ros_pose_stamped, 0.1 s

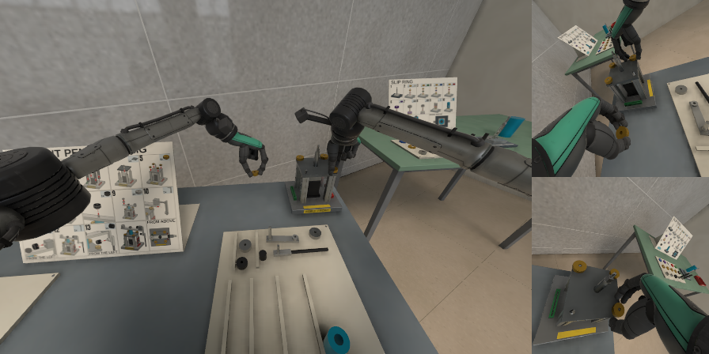R 683 -135 920, 0 0 -100, 94 -34 0, 33, tips 14 22 125, 24 71 125, 6 71 125, -10 40 66, -21 39 59. L 670 101 901, -13 -10 -99, -55 83 -1, 17, tips 15 -29 125, 23 -59 125, 6 -62 125, -10 -43 56, -22 -42 51. Base. Head 6 21. Camera 203 12 1209, 81 10 -57, 10 -99 -2
right_pose: {position: {x: 0.6833, y: -0.1353, z: 0.9196}, orientation: {x: 0.819, y: 0.573, z: -0.001, w: 0.002}}
right_gripper: {position: 0.0334}
right_thumb: {thumb_x: 0.0145, thumb_y: 0.0225, thumb_z: 0.1247}
right_index: {index_x: 0.0240, index_y: 0.0710, index_z: 0.1255}
right_middle: {middle_x: 0.0063, middle_y: 0.0707, middle_z: 0.1254}
right_ring: {ring_x: -0.0100, ring_y: 0.0400, ring_z: 0.0662}
right_little: {little_x: -0.0212, little_y: 0.0395, little_z: 0.0591}
left_pose: {position: {x: 0.6704, y: 0.1011, z: 0.9008}, orientation: {x: 0.288, y: -0.954, z: 0.029, w: 0.079}}
left_gripper: {position: 0.0167}
left_thumb: {thumb_x: 0.0151, thumb_y: -0.0290, thumb_z: 0.1245}
left_index: {index_x: 0.0234, index_y: -0.0593, index_z: 0.1251}
left_middle: {middle_x: 0.0064, middle_y: -0.0622, middle_z: 0.1252}
left_ring: {ring_x: -0.0101, ring_y: -0.0434, ring_z: 0.0556}
left_little: {little_x: -0.0219, little_y: -0.0415, little_z: 0.0505}
base: {forward: 0.0000, left: 0.0000, turn_left: 0.000}
head: {pan: 0.107, tilt: 0.362}

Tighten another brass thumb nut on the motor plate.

right_pose: {position: {x: 0.6811, y: -0.1395, z: 0.9201}, orientation: {x: 0.786, y: 0.619, z: 0.001, w: -0.002}}
right_gripper: {position: 0.0328}
right_thumb: {thumb_x: 0.0147, thumb_y: 0.0227, thumb_z: 0.1247}
right_index: {index_x: 0.0236, index_y: 0.0702, index_z: 0.1251}
right_middle: {middle_x: 0.0063, middle_y: 0.0709, middle_z: 0.1255}
right_ring: {ring_x: -0.0101, ring_y: 0.0400, ring_z: 0.0661}
right_little: {little_x: -0.0209, little_y: 0.0395, little_z: 0.0592}
left_pose: {position: {x: 0.6701, y: 0.0996, z: 0.9014}, orientation: {x: 0.288, y: -0.954, z: 0.029, w: 0.078}}
left_gripper: {position: 0.0016}
left_thumb: {thumb_x: 0.0150, thumb_y: -0.0411, thumb_z: 0.1215}
left_index: {index_x: 0.0227, index_y: -0.0559, index_z: 0.1240}
left_middle: {middle_x: 0.0060, middle_y: -0.0542, middle_z: 0.1221}
left_ring: {ring_x: -0.0103, ring_y: -0.0437, ring_z: 0.0554}
left_little: {little_x: -0.0213, little_y: -0.0410, little_z: 0.0509}
base: {forward: 0.0000, left: -0.0003, turn_left: 0.000}
